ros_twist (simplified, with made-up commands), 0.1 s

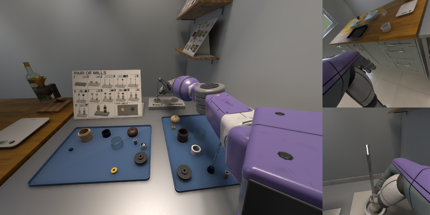R 644 -669 985, 64 16 -75, 34 -93 9, 0, tips 16 38 125, 16 55 125, 6 44 69, -10 41 61. L 328 498 1136, 0 0 -100, -100 0 0, 96, tips 15 12 123, 21 -106 124, 4 -106 125, -13 -107 122. Base. Head -52 31. Camera 140 -70 1343, 53 -67 -51, -78 -62 0

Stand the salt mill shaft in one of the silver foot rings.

right_twist: {linear: {x: 0.000, y: 0.000, z: 0.000}, angular: {x: 0.00, y: 0.00, z: 0.00}}
right_gripper: {position: 0.000}
right_thumb: {thumb_x: 0.000, thumb_y: 0.000, thumb_z: 0.000}
right_index: {index_x: 0.000, index_y: 0.000, index_z: 0.000}
right_middle: {middle_x: 0.000, middle_y: 0.000, middle_z: 0.000}
right_ring: {ring_x: 0.000, ring_y: 0.000, ring_z: 0.000}
left_twist: {linear: {x: 0.000, y: 0.000, z: 0.000}, angular: {x: 0.00, y: 0.00, z: 0.00}}
left_gripper: {position: 0.096}
left_thumb: {thumb_x: 0.000, thumb_y: 0.000, thumb_z: 0.000}
left_index: {index_x: 0.000, index_y: 0.000, index_z: 0.000}
left_middle: {middle_x: 0.000, middle_y: 0.000, middle_z: 0.000}
left_ring: {ring_x: 0.000, ring_y: 0.000, ring_z: 0.000}
cmd_vel: {linear: {x: 0.000, y: 0.000}, angular: {z: 0.00}}
head: {pan: 0.00, tilt: 0.00}
